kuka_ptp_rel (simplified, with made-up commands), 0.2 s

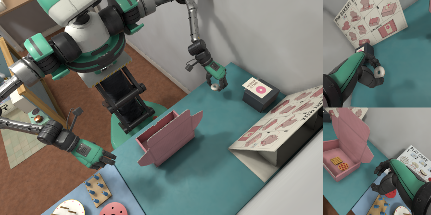R joints 102 79 -96 117 83 -46 24, 506 -240 944, 0 18 -98, 94 34 6, 32, tips 15 24 124, 23 70 125, 6 70 126, -10 40 66, -21 39 60. L joints 99 81 -109 118 43 -55 71, 497 351 837, 2 0 -100, -96 -28 -2, 36, tips 15 -19 125, 24 -70 125, 6 -70 126, -10 -42 60, -22 -40 54. Torso joints 223. Camera 921 -145 1633, -53 23 -82, 60 78 -17

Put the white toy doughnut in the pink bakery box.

R: PTP_REL {A1 0.08, A2 -0.07, A3 0.06, A4 -0.06, A5 0.07, A6 -0.10, A7 -0.01}
R: GRIP(31.8)
L: PTP_REL {A1 3.75, A2 -6.78, A3 -2.59, A4 2.54, A5 -0.25, A6 -3.32, A7 3.85}
L: GRIP(21.1)
L: SET_thumb({thumb_x 0.0, thumb_y 1.0, thumb_z 0.0})
L: SET_ring({ring_x 0.0, ring_y 1.1, ring_z 1.8})
L: SET_little({little_x 0.0, little_y 0.0, little_z 1.2})
